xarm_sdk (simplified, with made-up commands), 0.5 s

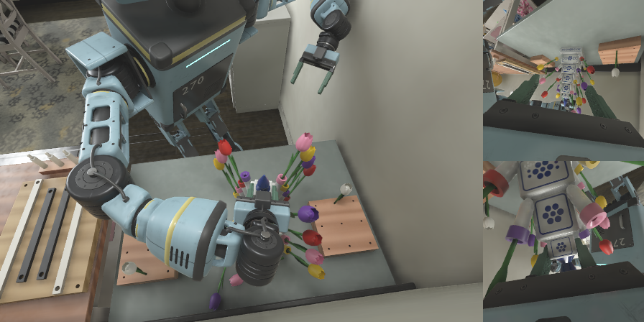R 524 -178 326, -50 66 -56, -80 -59 2, 43. L 372 228 306, 14 -81 -57, 99 17 1, 90. Base. Camera 666 -377 853, -39 36 -85, 72 69 -3
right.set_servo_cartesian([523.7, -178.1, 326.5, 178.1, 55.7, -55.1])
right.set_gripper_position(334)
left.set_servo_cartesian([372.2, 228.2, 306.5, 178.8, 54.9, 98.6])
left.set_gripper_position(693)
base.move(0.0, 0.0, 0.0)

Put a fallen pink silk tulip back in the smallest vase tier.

right.set_servo_cartesian([522.8, -177.6, 325.3, 178.0, 55.8, -55.3])
right.set_gripper_position(435)
left.set_servo_cartesian([372.4, 228.1, 306.5, 178.8, 54.9, 98.6])
